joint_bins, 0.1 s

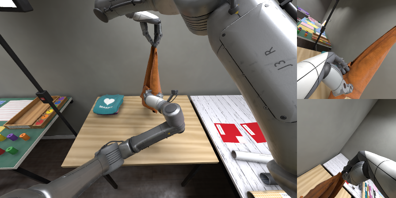R joints 130 14 -115 53 107 -112 122, 712 -42 544, 5 -20 -98, 20 -96 21, 0, tips 19 50 133, 26 60 137, 7 54 134, -11 52 131. L joints 42 -3 -54 92 -44 -106 149, 656 -55 284, 92 -22 -34, -24 -97 0, 40, tips 14 -23 134, 25 -79 136, 7 -79 135, -12 -80 132. Torso joints 748. Base. Camera 141 -2 676, 76 -2 -65, -3 -100 0

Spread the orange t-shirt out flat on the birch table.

128 128 128 128 128 128 128 0 128 128 128 128 128 128 128 128 128 128 128 128 131 127 127 124 130 123 130 101 128 128 128 128 128 128 128 128 128 128 128 128 128 128 128 128
